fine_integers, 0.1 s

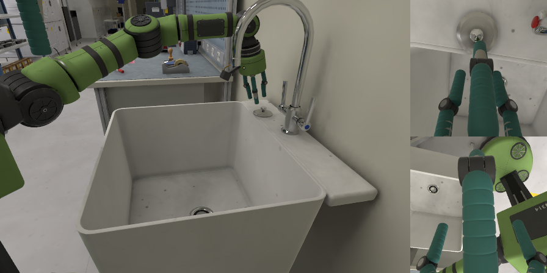R 409 57 608, 0 0 -100, 0 -100 0, 102. L 355 750 381, 16 24 -96, 98 -16 12, 40. Camera 628 21 646, -48 73 -48, 83 55 1
40932,5716,60820,-31397,26,-43,10195,35484,75009,38077,-22949,-19754,-4306,4039

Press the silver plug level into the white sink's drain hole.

40932,5694,60817,-31397,27,-15,10197,37245,77220,36777,-21073,-21523,-4843,4039
